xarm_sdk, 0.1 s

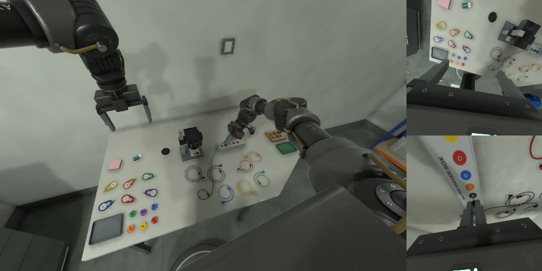R 612 -397 68, 5 46 -89, -99 11 0, 6. L 562 52 409, 0 0 -100, 0 -100 0, 110. Camera 125 -32 728, 64 -27 -72, -39 -92 0
right.set_servo_cartesian([612.1, -396.9, 67.6, 179.9, 27.6, -96.6])
right.set_gripper_position(47)
left.set_servo_cartesian([561.6, 51.8, 409.5, -180.0, 0.0, 0.0])
left.set_gripper_position(850)

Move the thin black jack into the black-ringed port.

right.set_servo_cartesian([612.6, -396.4, 62.4, 179.9, 27.6, -96.6])
right.set_gripper_position(0)
left.set_servo_cartesian([561.8, 52.0, 409.4, -180.0, 0.0, 0.0])
